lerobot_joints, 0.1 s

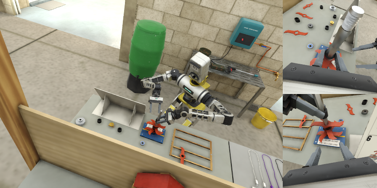R joints 60 31 -46 115 -117 78 12, 477 -21 132, 43 59 -68, 81 -59 0, 60. L joints 122 42 -118 102 -76 34 11, 547 83 173, 51 -53 -68, -72 -70 0, 32. Torso joints 253. Base. Camera 1323 533 1169, -56 -50 -66, -76 63 18
{"right_j1.pos": 59.6, "right_j2.pos": 30.8, "right_j3.pos": -45.6, "right_j4.pos": 114.9, "right_j5.pos": -116.5, "right_j6.pos": 78.3, "right_j7.pos": 12.5, "right_grip.pos": 55, "left_j1.pos": 122.1, "left_j2.pos": 41.7, "left_j3.pos": -117.6, "left_j4.pos": 101.7, "left_j5.pos": -76.2, "left_j6.pos": 34.4, "left_j7.pos": 11.4, "left_grip.pos": 30, "t1.pos": 253.1, "forward.pos": 0.0, "left.pos": 0.0, "turn_left.pos": 0.0}

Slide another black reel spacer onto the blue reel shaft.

{"right_j1.pos": 59.5, "right_j2.pos": 30.8, "right_j3.pos": -45.6, "right_j4.pos": 114.9, "right_j5.pos": -116.5, "right_j6.pos": 78.2, "right_j7.pos": 12.4, "right_grip.pos": 55, "left_j1.pos": 119.8, "left_j2.pos": 41.7, "left_j3.pos": -119.7, "left_j4.pos": 103.0, "left_j5.pos": -80.5, "left_j6.pos": 30.8, "left_j7.pos": 13.9, "left_grip.pos": 21, "t1.pos": 253.1, "forward.pos": 0.0, "left.pos": 0.0, "turn_left.pos": 0.0}
